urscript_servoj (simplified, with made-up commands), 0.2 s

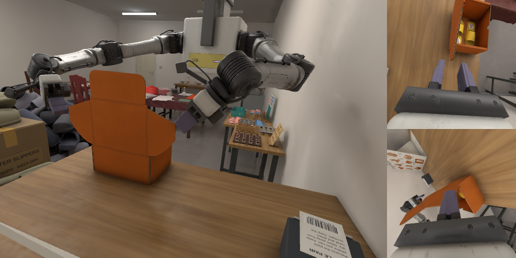R joints 73 27 -82 39 -51 61 -164, 726 -221 194, 21 72 -66, -28 -61 -74, 0. L joints 67 32 -67 60 106 -71 -66, 668 186 216, 5 -66 -75, -99 -11 3, 30. Torso joints 602. Base. Camera 1099 397 351, -88 -38 -30, -42 90 8
right: servoj([1.2716, 0.4771, -1.4358, 0.6801, -0.8839, 1.0701, -2.8696])
right: rq_move(255)
left: servoj([1.1688, 0.5595, -1.1632, 1.0515, 1.8545, -1.2363, -1.1445])
left: rq_move(173)
set_torso([0.602])
set_base([0.000, 0.000, 0.0000])

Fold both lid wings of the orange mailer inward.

right: servoj([1.2718, 0.4807, -1.4377, 0.6914, -0.8861, 1.0634, -2.8623])
right: rq_move(254)
left: servoj([1.1652, 0.5503, -1.1652, 1.0452, 1.8499, -1.2310, -1.1448])
set_base([0.000, 0.000, 0.0001])
